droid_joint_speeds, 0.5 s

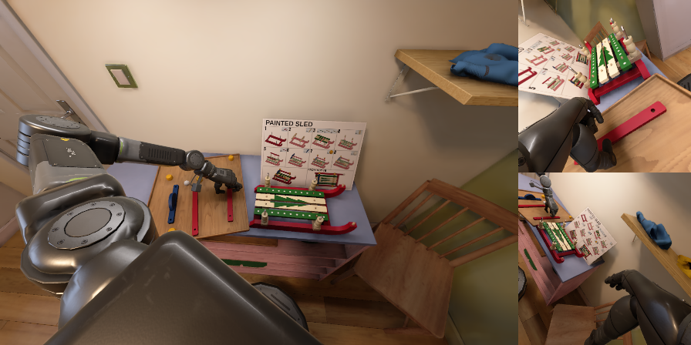R joints 73 59 -31 78 95 -103 -36, 471 -399 410, 0 0 -100, 57 82 0, 96, tips 15 -12 123, 21 106 124, 4 106 125, -13 107 122, -28 104 102. L joints 76 86 -116 103 120 -22 -60, 334 392 41, 0 0 -100, -69 73 0, 18, tips 16 -24 106, 17 -70 108, 6 -44 74, -10 -40 66, -21 -39 60. Torso joints 368. Base. Head 34 49. Camera 57 44 658, 54 37 -75, 57 -82 0

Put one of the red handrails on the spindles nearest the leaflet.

[0.00, 0.00, 0.00, 0.00, 0.00, 0.00, 0.00, 0.00, 0.000, 0.000, 0.000, 0.000, 0.000, 0.000, 0.000, 0.000, 0.000, 0.000, 0.000, 0.000, 0.000, 0.000, 0.000, -0.19, -0.12, 0.04, -0.14, 0.33, 0.09, -0.39, 0.83, 0.002, 0.000, 0.001, 0.001, 0.001, 0.000, -0.002, 0.000, 0.001, 0.000, -0.001, 0.001, 0.000, 0.000, 0.000, 0.000, 0.000, 0.000, 0.000, 0.00, 0.00]
